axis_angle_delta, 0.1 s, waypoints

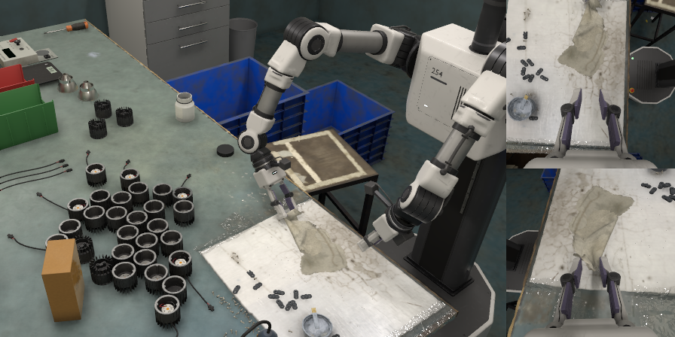R 583 -140 44, -6 71 -71, 100 9 0, 30. L 578 149 148, 0 -47 -88, -100 0 0, 30. Camera 1404 721 1060, -50 -63 -59, -80 60 4

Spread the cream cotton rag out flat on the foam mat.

right position: 0.0 -0.5 0.7; rotation: 0.97 0.24 -0.03 0.4; gripper: 3.0
left position: 0.0 0.0 0.0; rotation: -0.38 -0.72 -0.58 0.1
